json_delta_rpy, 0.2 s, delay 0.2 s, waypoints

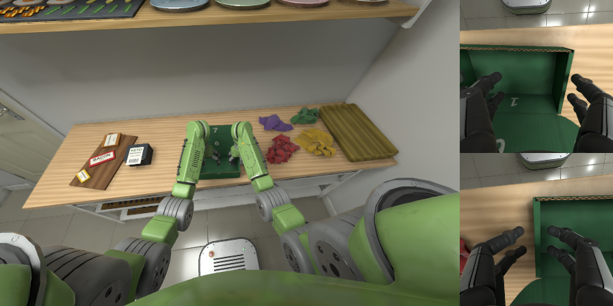R 535 -118 930, 1 0 -100, 7 100 0, 36, tips 18 -27 146, 18 25 146, -18 26 146, -18 -25 146. L 540 59 959, 4 0 -100, 7 100 0, 110, tips 18 63 147, 18 -63 147, -18 -63 147, -18 63 146. Base. Camera 105 -9 1660, 56 -7 -83, -13 -99 0

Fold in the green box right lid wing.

{"right": {"position": {"x": 5.6, "y": -40.2, "z": 36.2}, "rotation": {"roll": -0.1, "pitch": 0.3, "yaw": 0.0}, "grip": 0.63, "thumb": {"thumb_x": 0.0, "thumb_y": -21.1, "thumb_z": 0.6}, "index": {"index_x": 0.0, "index_y": 22.6, "index_z": 0.6}, "middle": {"middle_x": 0.0, "middle_y": 22.4, "middle_z": 0.4}, "ring": {"ring_x": 0.0, "ring_y": -22.4, "ring_z": 0.4}}, "left": {"position": {"x": -8.2, "y": -33.8, "z": -41.4}, "rotation": {"roll": -0.2, "pitch": 2.0, "yaw": 1.4}, "thumb": {"thumb_x": 0.0, "thumb_y": 0.4, "thumb_z": -0.1}, "index": {"index_x": 0.0, "index_y": 0.2, "index_z": -0.1}, "middle": {"middle_x": 0.0, "middle_y": 0.1, "middle_z": 0.0}, "ring": {"ring_x": 0.0, "ring_y": -0.4, "ring_z": -0.1}}, "base": {"forward": 0.0, "left": 0.1, "turn_left": 0.0}}
